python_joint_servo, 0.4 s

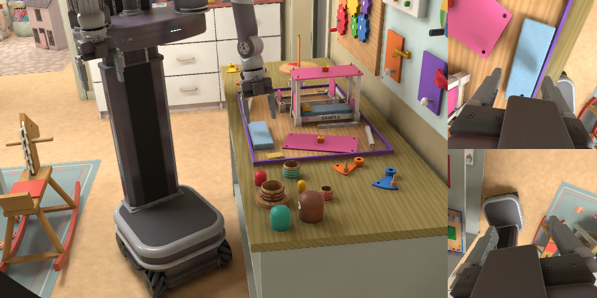R joints 15 13 21 128 0 18 -15, 323 -258 253, 0 0 -100, 0 -100 0, 94. L joints -2 46 40 78 24 3 -45, 489 172 73, 22 -3 -98, -38 -92 -6, 74. Torso joints 776. Base. Camera 1629 -624 667, -77 44 -45, 53 85 -7
right.servo_j([0.259, 0.232, 0.375, 2.226, 0.001, 0.308, -0.261])
right.gripper.move(0.094)
left.servo_j([-0.028, 0.810, 0.699, 1.369, 0.415, 0.048, -0.784])
left.gripper.move(0.074)
torso.move(0.776)
base.move(0.000, 0.000, 0.000)

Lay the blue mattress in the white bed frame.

left.servo_j([-0.021, 0.898, 0.703, 1.211, 0.430, 0.182, -0.882])
